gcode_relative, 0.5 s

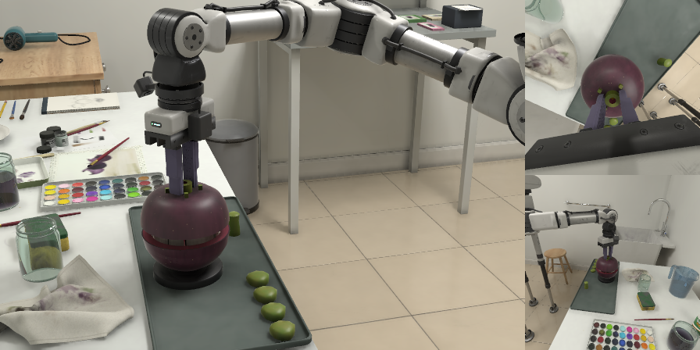R 793 21 157, 1 0 -100, -53 -85 -1, 25. Camera 694 1032 568, -2 -93 -37, -100 2 -1

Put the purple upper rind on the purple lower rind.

G91 G1 X0.4 Y0.2 Z-14.2 A0.0 B0.0 C0.0 S18.8
